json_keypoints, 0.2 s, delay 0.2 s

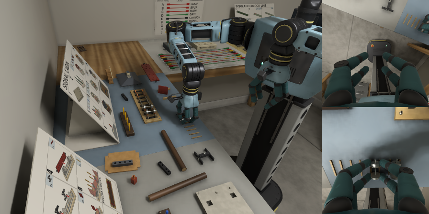R 406 -176 17, 0 0 -100, -32 -95 0, 16, tips 19 -16 130, 19 16 131, -19 16 131, -19 -16 131. L 317 69 211, -1 0 -100, 0 -100 0, 30, tips 19 23 131, 19 -23 131, -19 -23 131, -19 23 131. Base. Camera 964 313 588, -53 -62 -58, -78 62 4
{"right": {"points": [406.0, -175.0, 136.8, 412.1, -158.7, 16.7, 400.5, -192.5, 16.9], "thumb": [19.1, -15.8, 130.2], "index": [18.6, 16.1, 130.8], "middle": [-18.6, 16.2, 130.5], "ring": [-18.6, -16.0, 130.6]}, "left": {"points": [318.2, 68.3, 330.6, 317.4, 43.7, 210.6, 317.3, 93.5, 210.7], "thumb": [18.6, 23.1, 131.0], "index": [18.6, -22.9, 131.2], "middle": [-18.6, -22.9, 131.2], "ring": [-18.6, 22.9, 131.2]}, "base": [0.0, 0.0, 0.000]}

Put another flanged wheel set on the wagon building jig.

{"right": {"points": [406.6, -179.1, 154.8, 410.4, -169.6, 34.8, 403.5, -189.7, 34.8], "thumb": [19.0, -9.6, 127.9], "index": [18.6, 5.5, 126.7], "middle": [-18.6, 5.9, 126.8], "ring": [-18.6, -4.2, 126.3]}, "left": {"points": [318.1, 68.4, 330.7, 317.3, 43.6, 210.6, 317.3, 93.8, 210.7], "thumb": [18.6, 22.6, 131.1], "index": [18.6, -23.3, 131.3], "middle": [-18.6, -23.3, 131.3], "ring": [-18.6, 23.3, 131.3]}, "base": [-0.1, 0.0, 0.000]}
